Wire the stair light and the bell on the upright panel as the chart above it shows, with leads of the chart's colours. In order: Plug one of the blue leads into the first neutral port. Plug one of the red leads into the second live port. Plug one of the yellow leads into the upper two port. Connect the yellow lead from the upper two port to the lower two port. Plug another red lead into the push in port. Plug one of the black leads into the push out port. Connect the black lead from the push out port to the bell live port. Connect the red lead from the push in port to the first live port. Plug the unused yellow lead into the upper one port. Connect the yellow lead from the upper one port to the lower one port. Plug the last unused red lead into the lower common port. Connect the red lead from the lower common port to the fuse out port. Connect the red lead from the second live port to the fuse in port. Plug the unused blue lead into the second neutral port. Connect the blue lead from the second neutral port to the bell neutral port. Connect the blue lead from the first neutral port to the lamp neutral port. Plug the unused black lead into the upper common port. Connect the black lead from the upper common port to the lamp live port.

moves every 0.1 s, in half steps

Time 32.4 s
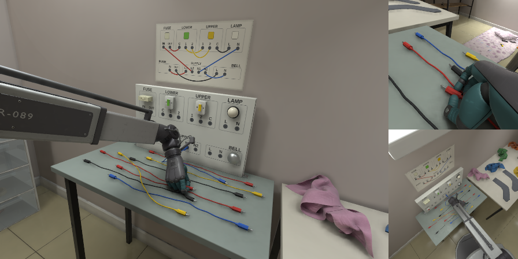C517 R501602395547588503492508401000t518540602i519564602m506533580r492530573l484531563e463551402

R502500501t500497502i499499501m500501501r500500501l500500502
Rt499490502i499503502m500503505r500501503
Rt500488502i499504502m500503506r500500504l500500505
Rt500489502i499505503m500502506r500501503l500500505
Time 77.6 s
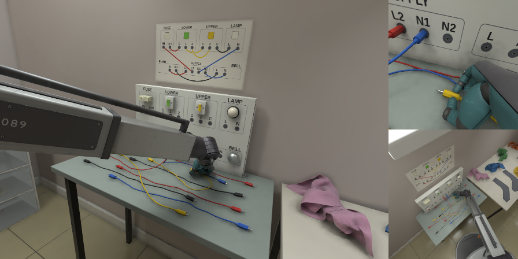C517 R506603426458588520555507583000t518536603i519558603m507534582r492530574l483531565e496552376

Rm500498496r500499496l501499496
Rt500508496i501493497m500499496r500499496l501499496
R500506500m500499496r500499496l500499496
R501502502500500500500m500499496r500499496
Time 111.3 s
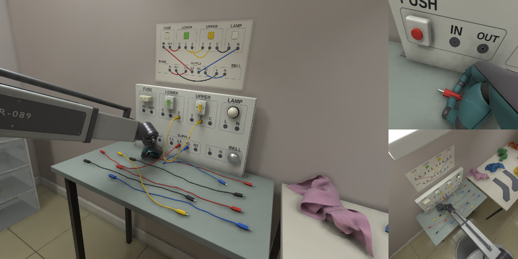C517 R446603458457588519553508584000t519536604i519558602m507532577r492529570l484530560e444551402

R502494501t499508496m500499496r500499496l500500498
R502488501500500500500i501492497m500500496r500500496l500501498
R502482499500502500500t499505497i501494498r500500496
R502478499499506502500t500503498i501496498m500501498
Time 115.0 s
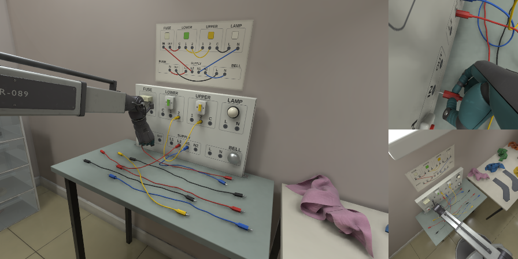C517 R443585467474570566564564457000t518536605i519559604m507533573r492530567l483531559e428530419

R507500509
R506498507
R506498507
hold
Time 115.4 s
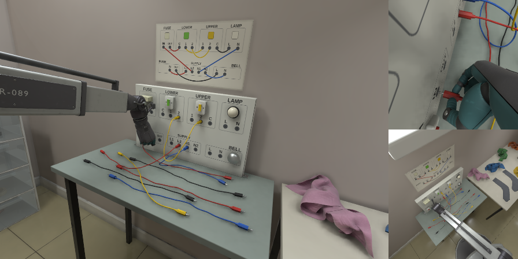C517 R444585468474570566563564457000t518536605i519559604m507533573r492530567l483531559e429530421

hold
R502498501t500505497i501494497
R505496503t501508495i502492495
R508496506t501513493i502488492r500500498
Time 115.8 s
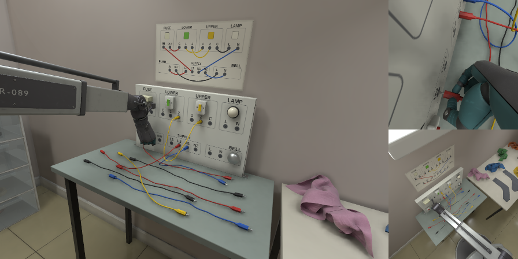C517 R444584469474570566563564457000t517536604i520558604m507533573r492530567l483531559e429529421

R509498510t502516491i503485490m500500498r500500497l501500500
R507500509t503517489i502484489l501500499
Rt504518489m500500497r499499497
Rl501500499
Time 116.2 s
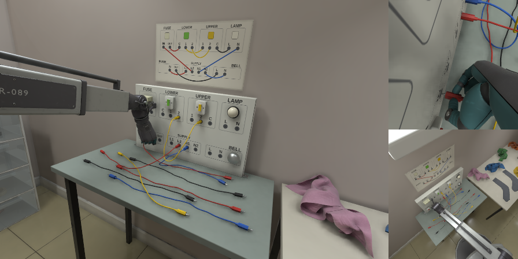C517 R445584469474570566563564457000t515536604i519557602m507533571r492529565l483531558e430529422

Rt505518488
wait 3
R504500505
R507500509
R507502510
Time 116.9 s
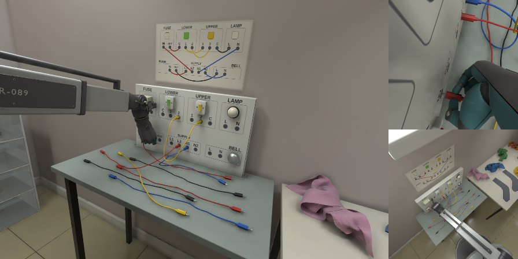C517 R445584470474570566563564457000t515537604i519557603m507533570r492529564l483530557e430529423

hold
hold
R504502507l500501500
Rt505514491i503488493m500500502r500500502l500500502
Rt504505496i501497498m500499507r500500503l500500505
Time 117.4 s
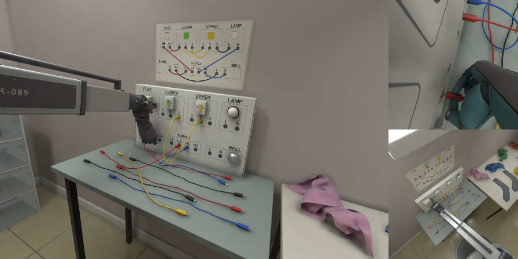C517 R445584470474570566563564457000t514537604i519557603m507533571r492529565l482531558e430529423

R504502505t503498500i499504502m499503514r500502510l500501509
R500502500t503496500i499505502m500502508r500501508l500501507
R496506495t503496501i499504502m500502505r499501507
R492508486t502497500m500501503r499501504l500501502
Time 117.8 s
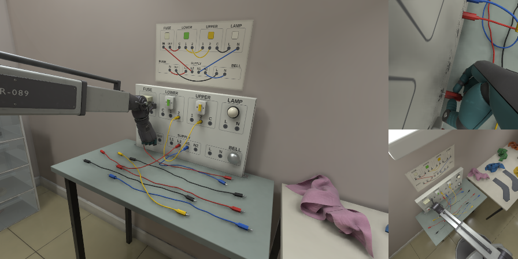C517 R444585470474570566563564457000t517533604i518562605m507535582r491530574l482531565e430530423

R490508478t500502500i500498500m499502505r499501504l500501506
R490506480t500505500i501495499r500501503
R492504488m500501503
R498502494i501495498
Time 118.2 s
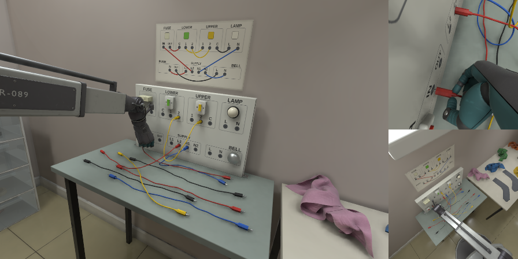C517 R442586466474570566564564457000t518537605i519558604m506536586r491531579l482532570e428531419

Ri501495498
Rt500500499i500498499
R502500501t500501498i500496498m500500499r500500498l501500499
Rt501505496i501493496m500498496r500499496l501499496
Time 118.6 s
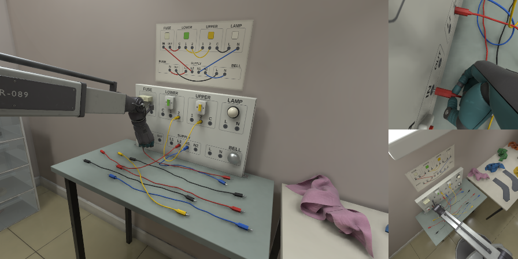C517 R442586466474570566563564457000t517537604i519556603m507536586r491531578l482532570e428531419

Rt501507496i502492495l502499496
Rt501507496m500498496r500499496l502499496
Rt501508496i501492495m500498496r500499496l502500496
R505500505t502509496i501491495m500498496r500499496l501499496
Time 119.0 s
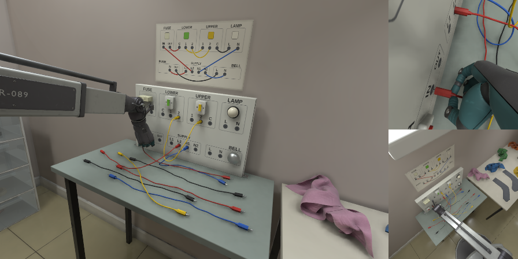C517 R442586466474570566563564457000t517539603i523553602m507533581r491530574l484531564e428531419

R505498509t502510495i500490494m500499496r500499496l501499496
R504496513t502511494i499491494m500499496r500499496l500499496
R506496515t503512494i502490493m500499496r500499496
R508498514i502490493m500499496r500499496
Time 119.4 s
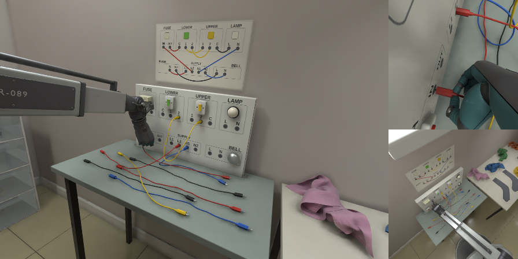C517 R442586467474570566563564457000t516541601i520553601m507532576r492529570l483530559e428530420

R509500516m500499496r500499496l500501498
R509500516m500500496r500500496
R509500518r500500496
hold
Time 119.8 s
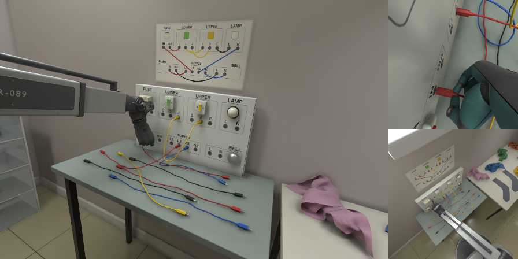C517 R443586468474570567563564457000t515541602i520553602m507532572r492528566l483531557e428531421

Rm500501498r500500497l501500500
hold
hold
R504496501
